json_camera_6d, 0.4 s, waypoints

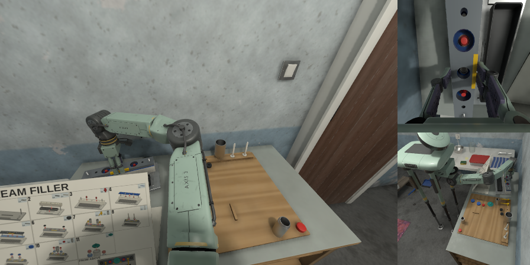R -380 161 662, -2 84 55, 32 52 -79, 51. Base. Head -9 34. Camera 1361, 0 -83 -55
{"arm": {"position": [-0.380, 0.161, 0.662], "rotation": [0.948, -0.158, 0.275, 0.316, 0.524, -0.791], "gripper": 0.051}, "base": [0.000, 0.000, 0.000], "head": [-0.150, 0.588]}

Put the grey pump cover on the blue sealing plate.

{"arm": {"position": [-0.380, 0.162, 0.663], "rotation": [0.949, -0.174, 0.264, 0.316, 0.526, -0.789], "gripper": 0.067}, "base": [0.000, 0.000, 0.000], "head": [-0.150, 0.588]}
